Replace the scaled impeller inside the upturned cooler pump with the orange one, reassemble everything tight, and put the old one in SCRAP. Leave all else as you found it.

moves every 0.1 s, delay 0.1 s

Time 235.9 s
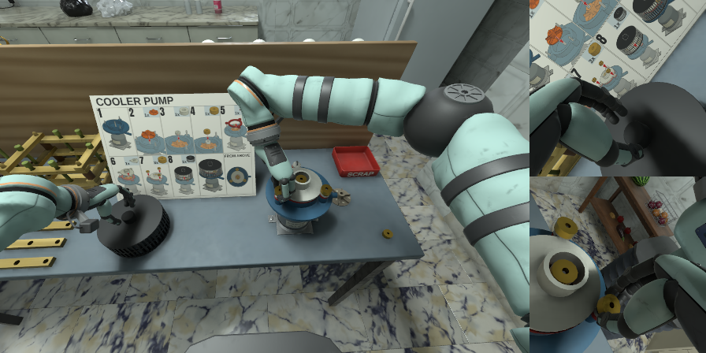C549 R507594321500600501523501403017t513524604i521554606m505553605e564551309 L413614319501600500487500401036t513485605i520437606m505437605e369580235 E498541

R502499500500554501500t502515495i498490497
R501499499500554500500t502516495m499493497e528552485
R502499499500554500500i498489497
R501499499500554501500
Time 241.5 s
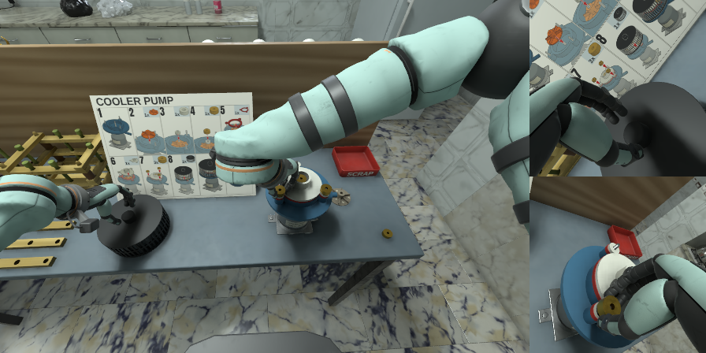C549 R507594321500600500586500552017t511524604i520553606m505553604e553520304 L413614319501600500487500401036t513485605i520437606m505437605e369580235 E498541

R501499500501555500500t505514496
R501499500500554500500
R501499500500555501500
R501499500500555501500e510530508
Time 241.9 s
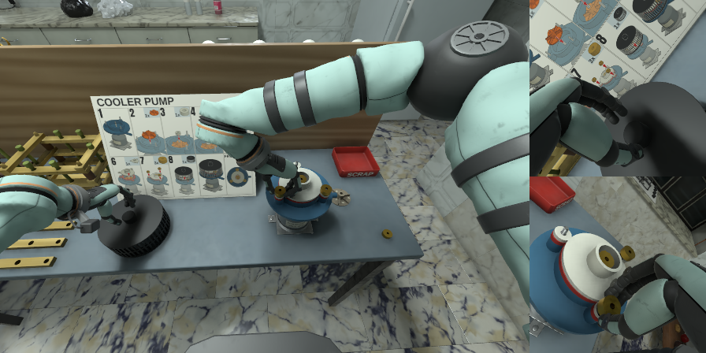C549 R507595321500600501596500472017t511524604i521554606m505553605e550529307 L413614319501600500487500401036t513485605i520437606m505437605e369581235 E498541

R501499500500555501500
R501499500500554501500
R501499500500555500500t505513496i498491497
R501500499500555500500e532548500
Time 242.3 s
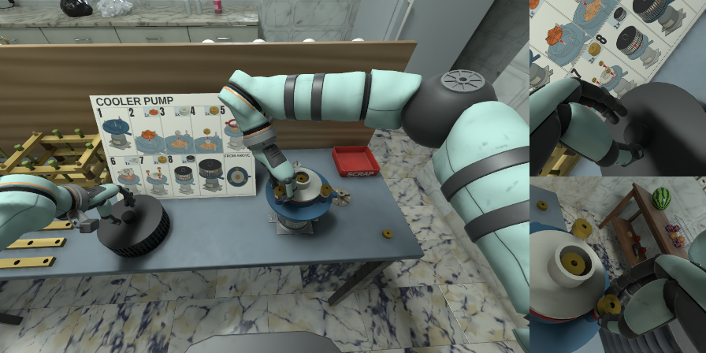C549 R507594321500600501544501410017t512525604i521554606m505553605e560544309 L413614319501600500487500401036t513485605i520437606m505437605e369580235 E498541

R502499499500555501500
R502499499500555501500t503514495i498489496
R502499499500555501500t503516495m500495498
R502499499500555501500t503517494e526550481
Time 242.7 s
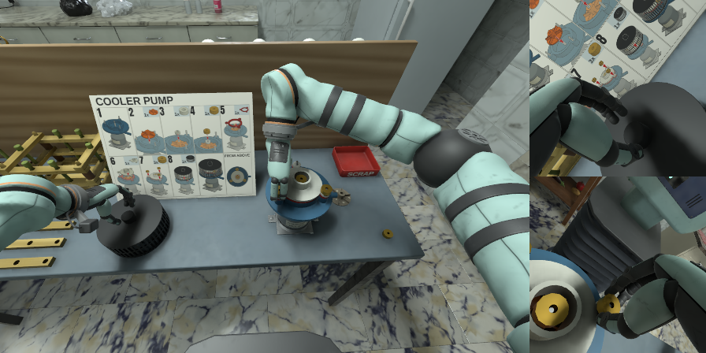C549 R507594320501600502463502407017t513524604i521554605m505553605e575566305 L413614318501600500487500401036t513485605i520437606m505437605e369580234 E498541

R502499499500555501500t504520493i498488496m500494497
R502499499500555501500t504521493i497487496m500493498
R501499499500555501500t505521492m500493497e513538477
R501499499500554501500
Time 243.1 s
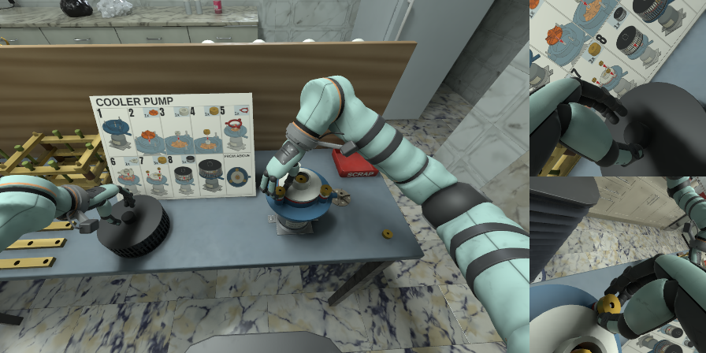C549 R507595321501600501406502466016t513525604i520554605m505553604e583585295 L413614319501600500487500401036t513485605i520437606m505437605e369580234 E498541

R501499499500552501500t504519493i498488496m500494498
R501499498500543501500t503517494m500495498
R500499498500529501500t502513496i499491497m500497499
R500499499500504501500t501504499i500497499m500499499
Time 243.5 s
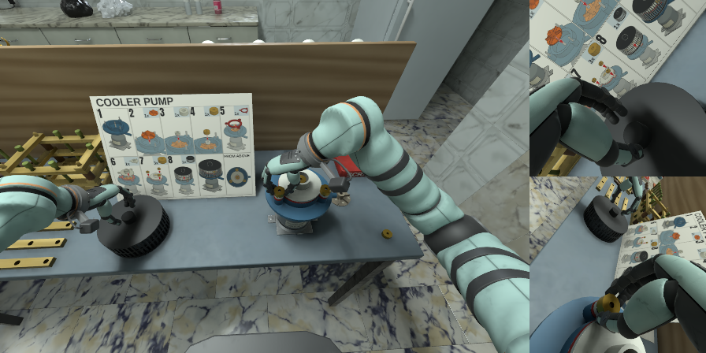C549 R507595321500600500406500535016t514525604i520554606m505552604e584592290 L413614319501600500487500401036t513485605i520437606m505437605e368581235 E498541

R500499499500481500500t501500500i500501500m500501500
R500499498500463499500t500499500i499502500
R500499498500451499500t500499500i499502500m500502500e494482514
R501499499500447500500t500498500i500502500m500502500
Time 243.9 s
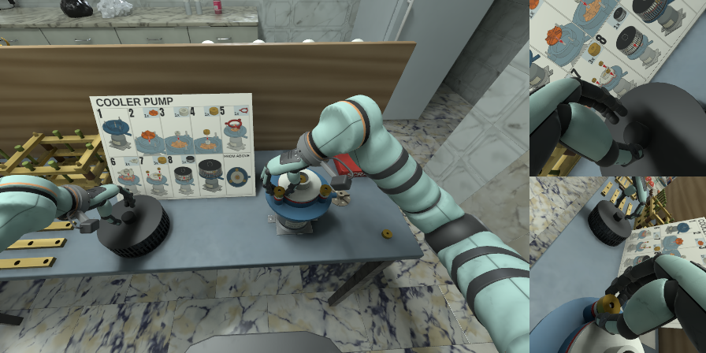C549 R507595321501600501400501500020t514523604i520556606m505554605e583587294 L413614319501600500487500401036t513485605i520437606m505437605e368581235 E498541

R501498499500447500500t500495500i500506500m500506500
R501498499500447500500t499494500i500504500m500507500
R501498499500447500500t499496500m500505501
R500498499501446500500t499499500e473456520
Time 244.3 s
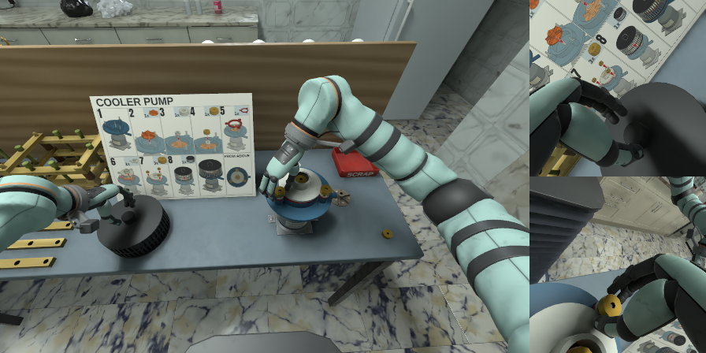C549 R507595321501600500432501427030t514518604i520561606m505560605e577570303 L413614319501600500487500401036t513485605i520437606m505437605e368581235 E498541

R500498499501446500500
R501498499500447500500
R501498499500447500500
R501499498500447500500
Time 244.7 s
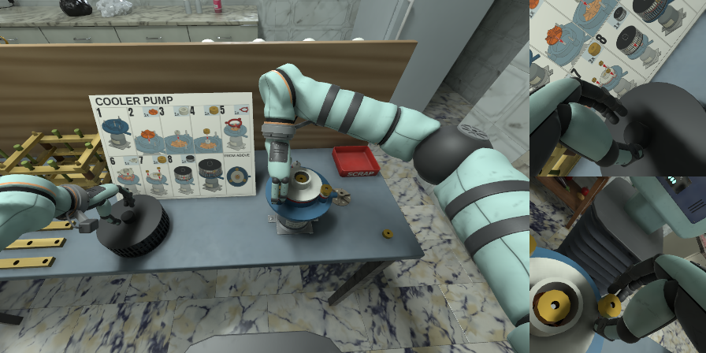C549 R507594321501600500507500400031t513518604i519561606m505561605e563548309 L413614318501600500487500401036t513485605i520437606m505437605e369580234 E498541

R501499498500446500500
R501499499501446500500
R501499499500447500500
R502498499500447500500e486476494
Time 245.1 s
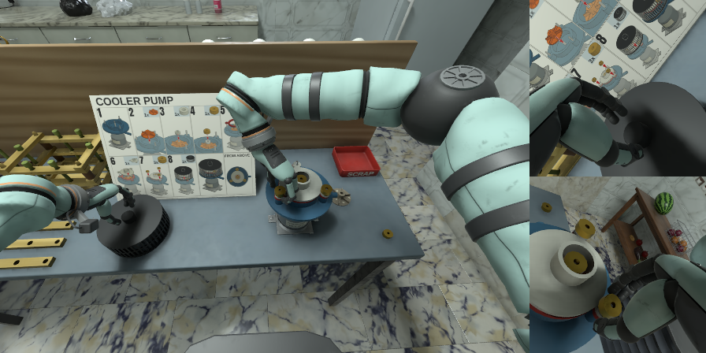C549 R507595321500600501578500438031t513518604i519561606m505561605e551531307 L413614318501600500487500401036t513485605i520437606m505437605e369580235 E498541

R502498499500446500500t500503500i501496500m500497500
R501499499500446500500t500505500i501494500m500495500
R501499498500449500500i500494500m500495500
R501499498500459500500t500504500i500495500m500494500
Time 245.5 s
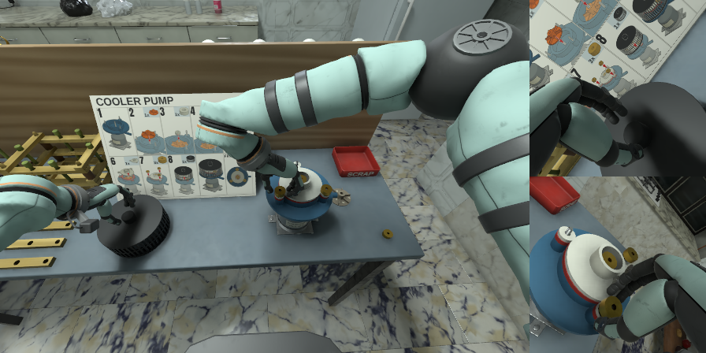C549 R507595321500600501599500516024t513521604i520557606m505558606e551522304 L413614319501600500487500401036t513485605i520437606m505437605e369580235 E498541

R501498499500471500500t500504500
R501498499500485500500t500503499i500497499m500499499
R501499499500496500500t500515496i499492497m500494497
Rt501526490i498487495m500489494
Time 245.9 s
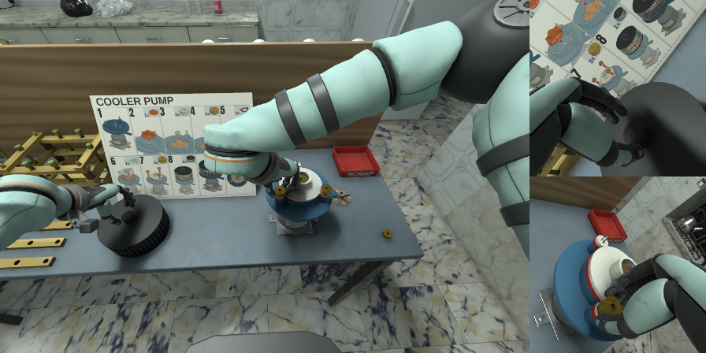C549 R507595321500600501586499550019t514522605i520554605m505555605e553519303 L413614319501600500487500401036t513485605i520437606m505437605e369580235 E498541

Rt502529488i497486495m500487494
Rt502528487
Rt502528488i498485495m499486494
R502498498t501526489i498486495m499487495
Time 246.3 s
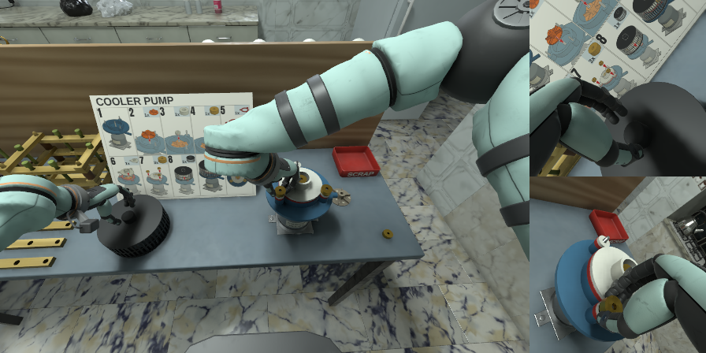C549 R507595321500600501587499550015t514525604i520552605m506553605e553519303 L413614319501600500487500401036t513485605i520437606m505437605e369580235 E498541

R503498498t501523490i498487495m499488495
Rt500520493i498490497m499491497
Rt499515495i499492498m499493498
Rt499513496i499494498m500494498
Rt499511497i499495498m500495498
R502498498500506500500t498507498i499496499m500497499
R502498498500517500500i499497499e496508503
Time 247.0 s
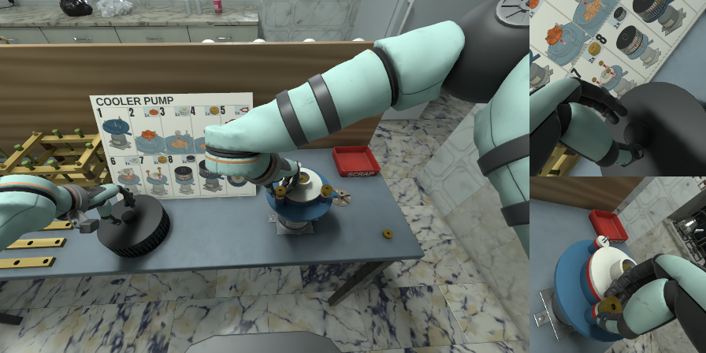C549 R507595321500600501588499547017t514523604i520552605m505554605e553519303 L414614318501600500487500401036t513485605i520437606m505437605e369580235 E498541

R502498498500531500500t499511497i499495499m500496498
R502499498500544500500t500514496i499494498m500494497
R502499498501551501500t500517495i499493498m500493497
R502498498501553501500
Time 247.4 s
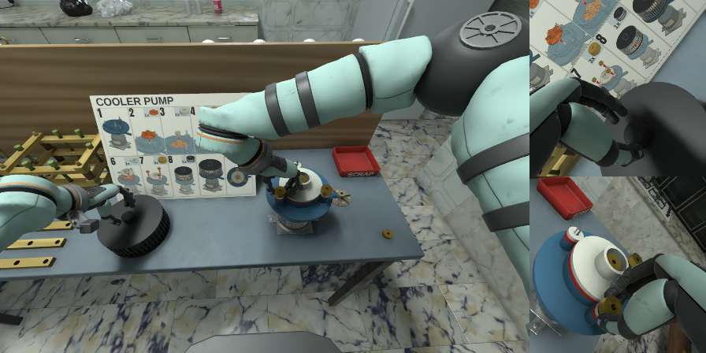C549 R508595321500600501599500488017t513524604i520552605m506554605e550526305 L414614319501600500487500401036t513485605i520437606m505437605e369580235 E498541

R502498498500554500500t501519494i498492497m499492497e507527507
R501498498500554500500t502518494
R501499498500553501500
R501499498500553501500t502516495i499493498
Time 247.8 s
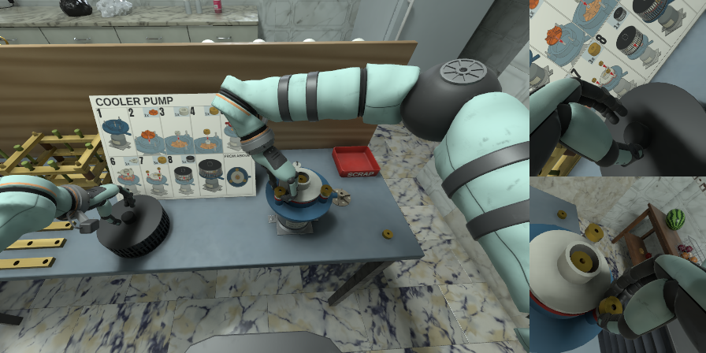C549 R507595321500600501550501413016t512524604i520552605m505554605e556539308 L413614318501600500487500401036t513485605i520437606m505437605e369580234 E498541

R501498498500553501500e530545502
R500498498500554500500
R501499499500553500500
R501499499500553500500
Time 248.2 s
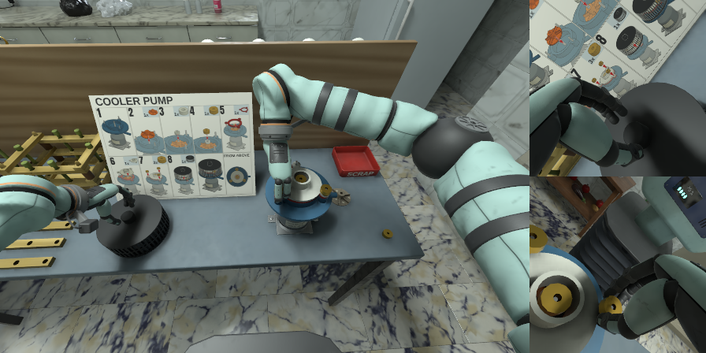C549 R507595320500600501481501402016t513524604i521552605m505554605e570559307 L413614318501600500487500401036t513485605i520437606m505437605e368580234 E498541

R500499499500554500500t502514496e527549483
R501499500500554501500m500493497
R501499500500554501500t502513496i498493498m500493498
R501499500500554500500
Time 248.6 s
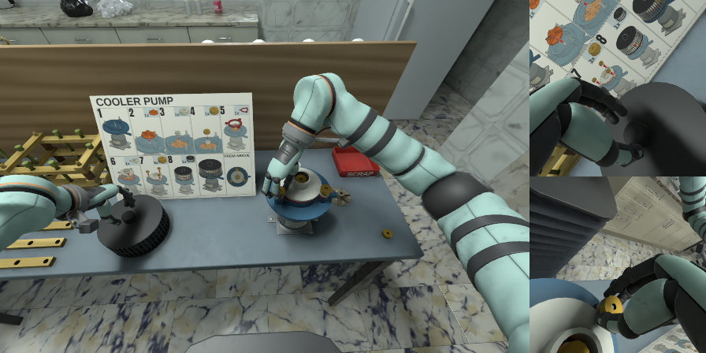C549 R507595321500600501415501448016t513525604i521552605m505555605e582579299 L413614319501600500487500401036t513485605i520437606m505437605e369580235 E498541

R501499500500553500500t502512497e510533479
R501499500500554501500t502511497m500492497
R501499501501548501500i499493498
R501499501501537500500t502510497
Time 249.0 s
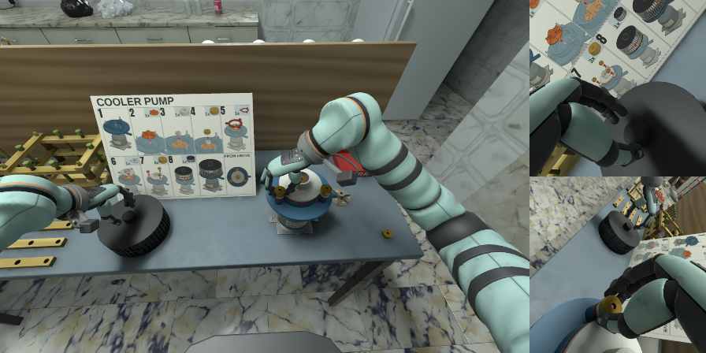C549 R507595321500600500403500524017t513525604i520553606m506555606e585591291 L413614319501600500487500401036t513485605i520437606m505437605e369581235 E498541

R501498500500523500500t501505499i499496499m500496499
Rt500501500i499500500m499500500
R502498500500502499500t500499500i499501500m499501500
R502498500t500499500i499502500m500502500
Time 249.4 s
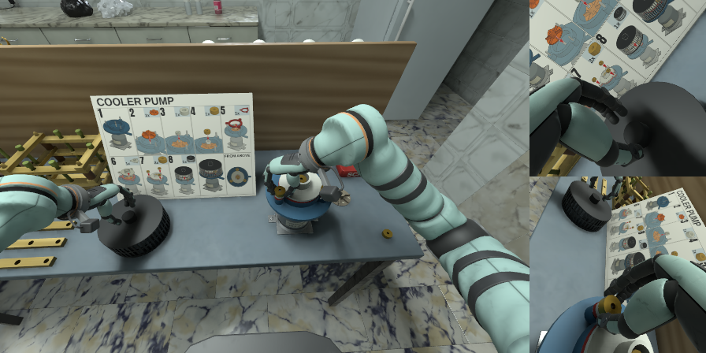C549 R508595321499600500410499544020t513523605i521555606m505557606e586592290 L413614319501600500487500401036t513485605i520437606m505437605e369581235 E498541

Rt500498500i499502500m500502500
Rt500497500i500502500m500502500
Rt500493500i500508499m500506499
Ri499508499m500505499
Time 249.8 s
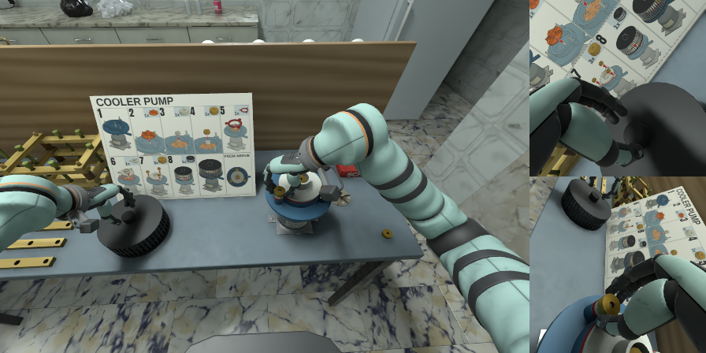C549 R507595321500600500410500544029t512519604i521561606m505561606e585592290 L413614319501600500487500401036t513485605i520437606m505437605e369581235 E498541

Ri499506499
Ri500501500m500501500
R501491499501498500500
R502481499501495500500
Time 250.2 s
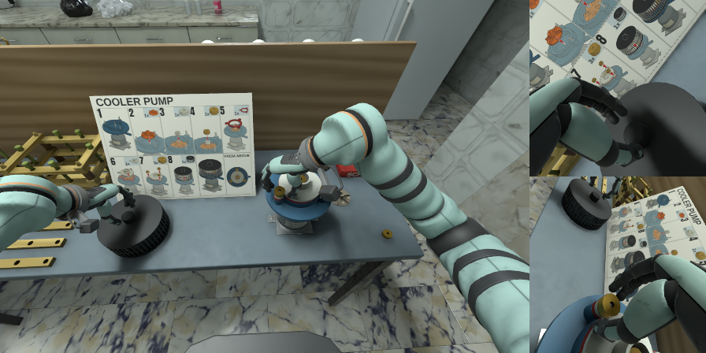C549 R508592321500600501409500542035t512516604i520564605m505563605e585591291 L413614319501600500487500401036t513485605i520437606m505437605e369581235 E498541

R517480498500483500500i500499500
R539485496499467500500
R554491495499457500500e535484489
R562496495500453500500e537477488
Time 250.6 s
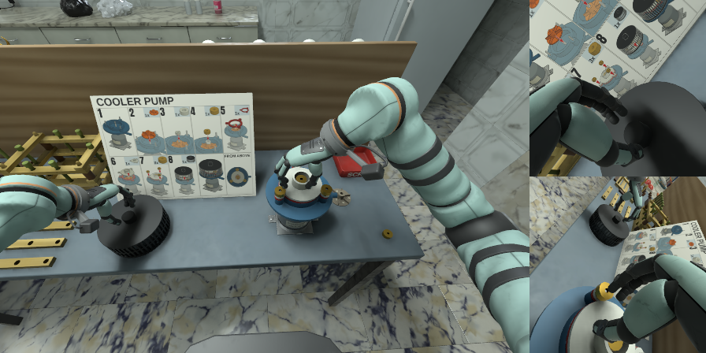C549 R522587320500600501400500500035t512516604i520563605m505563605e595584289 L413614319501600500487500401036t513485605i520437606m505437605e369581235 E498541

R564500495500452499500e537468489
R563502494499452499500
R561508494499452499500
R559517495500452500500
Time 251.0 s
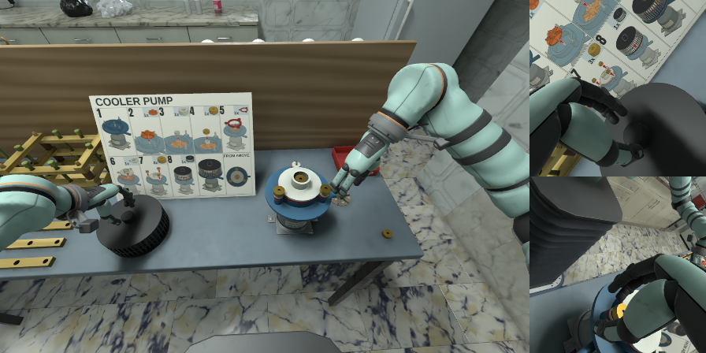C549 R552590317500600501432501427035t512516604i520563605m505563605e610567284 L413614319501600500487500401036t513485605i520437606m505437605e368580235 E498541

R554528495499452499500
R548537495499452499500
R542545496500452499500
R537550496500452499500
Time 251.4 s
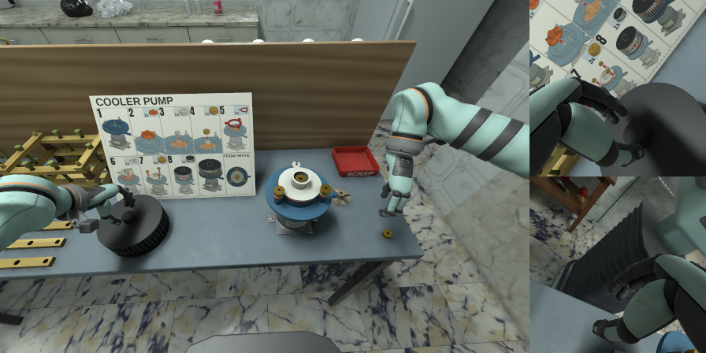C549 R570605316499600500489500401035t512516604i520563605m505563605e614554283 L413614319501600500487500401036t513485605i520437606m505437605e368580235 E498541

R532550496500453499500
R528547497501456499500
R520538497501466499500
R510526498500477499500
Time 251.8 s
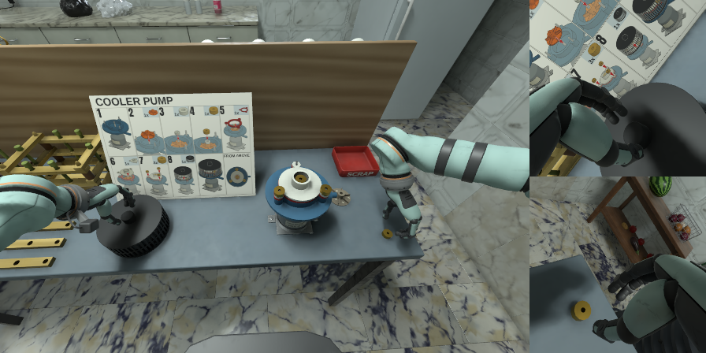C549 R582626315499600500549500413035t512516604i520563605m505563605e612554285 L413614319501600500487500401036t513485605i520437606m505437605e368580235 E498541

R503515498500487499500
hold
hold
hold
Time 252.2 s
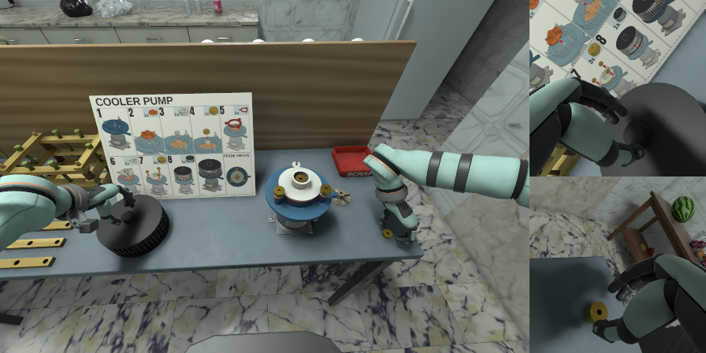C549 R583630315500600500559500419035t512516604i520563605m505563605e611556285 L413614319501600500487500401036t513485605i520437606m505437605e368580235 E498541

R501499499
hold
R500500500
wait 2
R499502499
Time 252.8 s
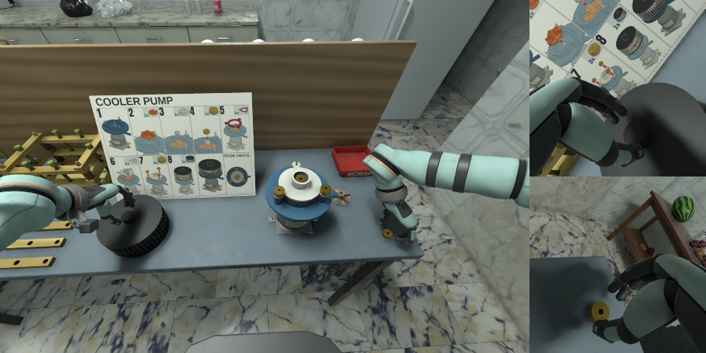C549 R583630315500600500559500419035t512516604i520563605m505563605e611556286 L413614319501600500487500401036t513485605i520437606m505437605e368580235 E498541

R499507499
R500508499
R500506499t500503500i500497500m500497500
R500505499501500501500t500505500i500495500m500495500
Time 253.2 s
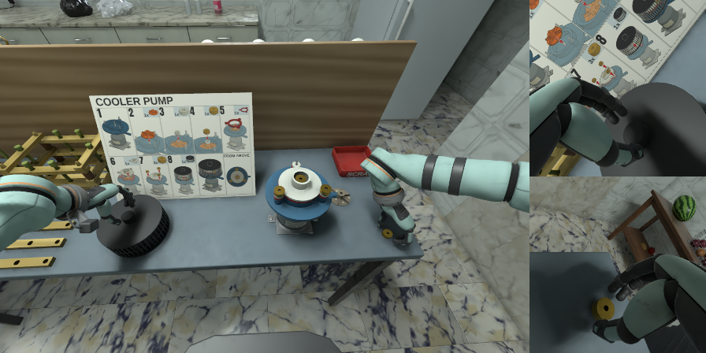C549 R582634315500600500559500419034t512516604i520562605m505562605e610558286 L413614319501600500487500401036t513485605i520437606m505437605e368580235 E498541

R500505499i500495500m500495500
Rt500504500i500495500m500495500
Rt500504500i500495500m500495500
Rt500504500i500495500m500495500
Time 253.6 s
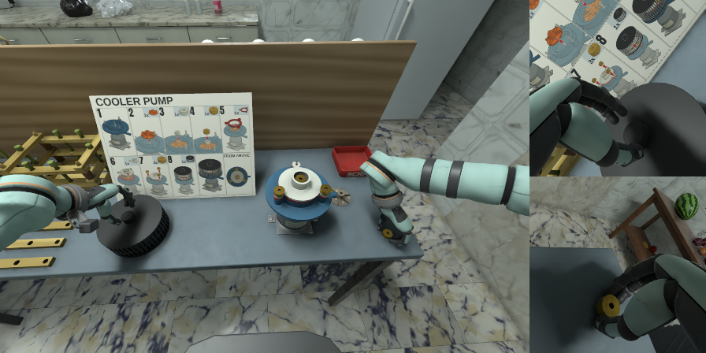C549 R582635315499600500559501419022t513521604i520556605m505556605e610559286 L413614319501600500487500401036t513485605i520437606m505437605e368580235 E498541

Rt500504500
R501499499t501505499i499497499m500498499
Rt501512497i499495498m500496498
Rt502517494i499493497m500493496
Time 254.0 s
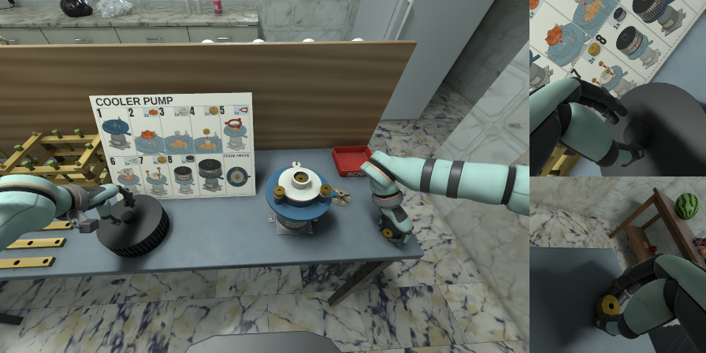C549 R582635315499600500559501419019t513523605i520554605m505554605e611559286 L413614319501600500487500401036t513485605i520437606m505437605e368580235 E498541

hold
Rt501517495i499490498m499491497
Rt501513496i498492498m499493498
R499498499t501512497i498492498
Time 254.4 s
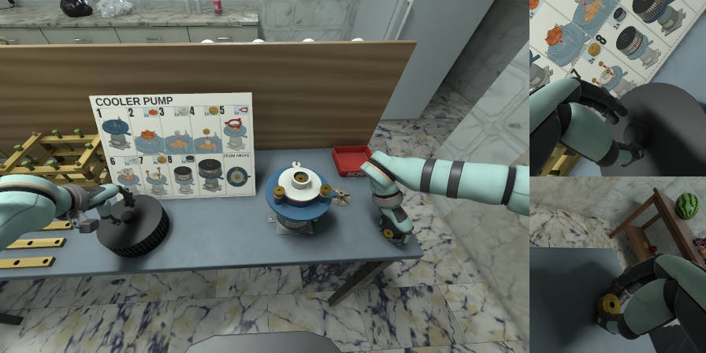C549 R582635315499600500559501419017t513524604i520554605m505553605e611559286 L413614319501600500487500401036t513485605i520437606m505437605e368580235 E498541

Rm500494498
hold
hold
R499488500500493500500
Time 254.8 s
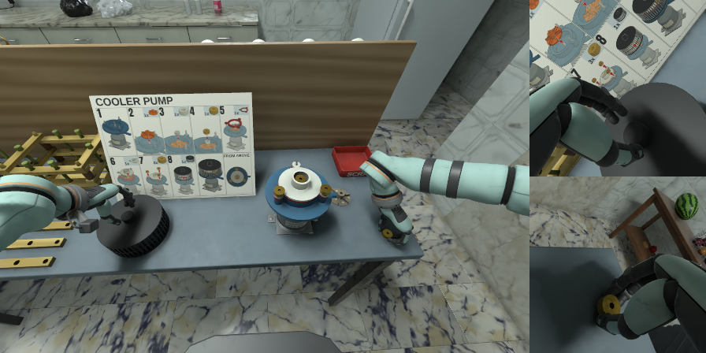C549 R582635315499600500559501419017t513524604i520554605m505553605e610559286 L413614319501600500487500401036t513485605i520437606m505437605e368580235 E498541

R496477501500484500500e499485503
R485468505500470500500t501514496e493477509
R474462510500457500500t501516495i499492497m500493497e485469515
R469459513500450499500t502518494i498491497m500492497e482464515
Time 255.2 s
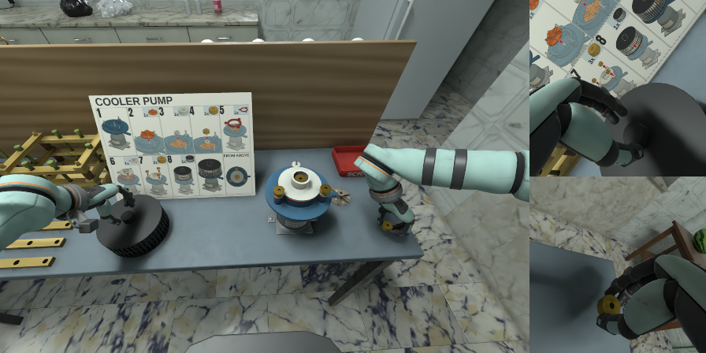C549 R575623318499600500588501452017t512524604i520554605m505553605e607549289 L413614319500600500487500401036t513485605i520437606m505437605e368580235 E498541

R467458514501448499500t502519494i498490497
R466459514500449500500
R466459514500449500500
R467459514500448500500
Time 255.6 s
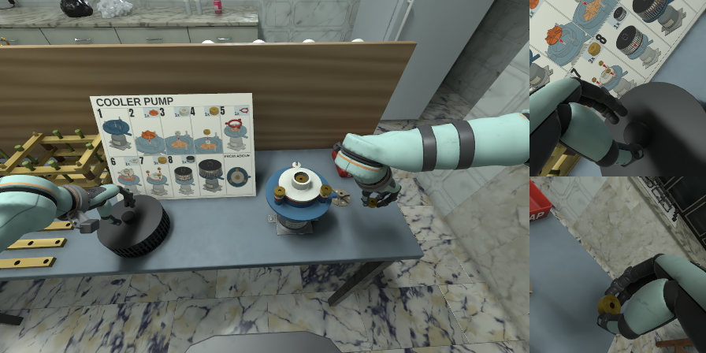C549 R560605325500600500595500530017t512524604i520554605m505553605e601533292 L413614319501600500487500401036t513485605i520437606m505437605e369581235 E498541

R467460514500449500500
R463463515500449501500e505485491
R460468517500448501500t502517495e504496494
R456477520500448501500
